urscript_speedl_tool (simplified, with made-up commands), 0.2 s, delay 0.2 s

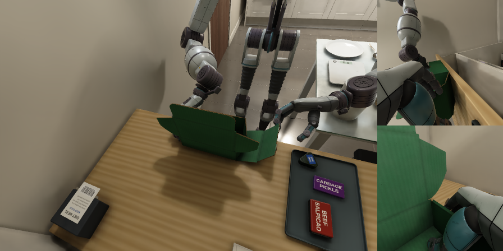R -86 636 436, -1 82 -58, -97 -15 -20, 42, tips 29 29 153, 30 92 155, 6 91 154. L 297 589 389, -62 38 -69, 75 4 -66, 60, tips 22 -18 153, 30 -98 155, 6 -99 155. Base. Camera 1500, -10 79 60, 99 13 0

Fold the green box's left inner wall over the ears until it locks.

right: speedl(in_tool([0.000, 0.000, 0.000, 0.00, 0.00, 0.00]), a=5)
right: rq_move(147)
right: set_thumb([0.000, 0.000, 0.000])
right: set_index([0.000, 0.000, 0.000])
right: set_middle([0.000, 0.000, 0.000])
left: speedl(in_tool([0.000, 0.000, 0.000, 0.00, 0.00, 0.00]), a=5)
left: rq_move(125)
left: set_thumb([0.000, 0.000, 0.000])
left: set_index([0.000, 0.000, 0.000])
left: set_middle([0.000, 0.000, 0.000])
set_base([0.000, 0.000, 0.00])
